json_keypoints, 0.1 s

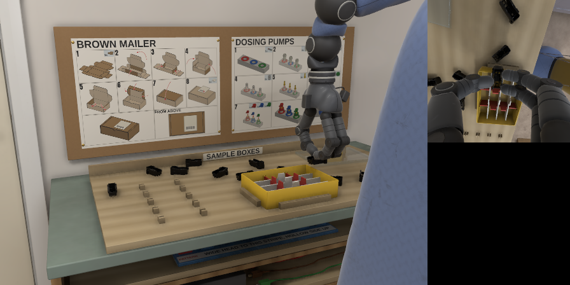R 600 -189 92, -1 0 -100, -100 0 1, 14, tips 0 -21 159, 15 15 161, -15 15 160. Base. Camera -125 426 364, 88 -41 -25, -42 -91 -1
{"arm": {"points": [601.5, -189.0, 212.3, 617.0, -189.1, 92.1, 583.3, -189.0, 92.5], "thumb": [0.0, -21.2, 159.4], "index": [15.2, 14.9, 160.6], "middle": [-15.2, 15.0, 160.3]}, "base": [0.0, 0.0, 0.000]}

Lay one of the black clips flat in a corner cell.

{"arm": {"points": [628.0, -167.1, 209.4, 637.6, -167.4, 89.4, 617.6, -166.3, 89.4], "thumb": [0.0, -13.7, 155.5], "index": [15.2, 8.6, 157.5], "middle": [-15.2, 9.7, 157.7]}, "base": [-0.1, 0.2, 0.000]}
